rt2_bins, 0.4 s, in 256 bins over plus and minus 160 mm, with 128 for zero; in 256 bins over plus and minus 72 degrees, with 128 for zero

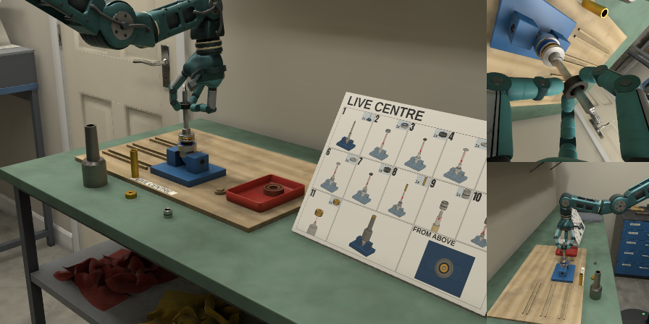R 632 22 186, 6 53 -85, 10 84 53, 27, tips 0 -14 136, 22 12 153, -23 13 154. Camera -484 -966 552, 76 56 -32, 59 -80 -1

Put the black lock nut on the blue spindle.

0 127 128 99 128 128 117 233 128 128 128 128 128 128 128 128 128
